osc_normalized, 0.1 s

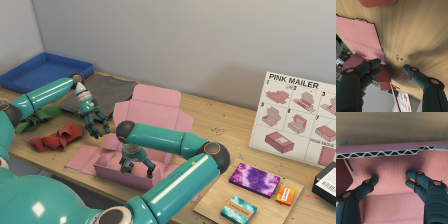R 477 -40 22, 28 7 -96, -12 99 4, 59, tips 0 -38 146, 12 38 146, -12 37 146. L 577 199 43, -25 -63 -73, 93 5 -37, 48, tips 0 33 145, 12 -32 147, -12 -32 147. Base. Camera -320 -630 954, 71 41 -57, 47 -88 -4

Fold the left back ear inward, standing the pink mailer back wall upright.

[0.000, 0.000, 0.000, 0.000, 0.000, 0.000, 0.04, 0.000, 0.000, 0.000, 0.000, 0.000, 0.000, 0.000, 0.000, 0.000, 0.000, 0.000, 0.000, 0.000, 0.000, 0.000, 0.24, 0.000, 0.000, 0.000, 0.000, 0.000, 0.000, 0.000, 0.000, 0.000, 0.000, 0.000, 0.000]
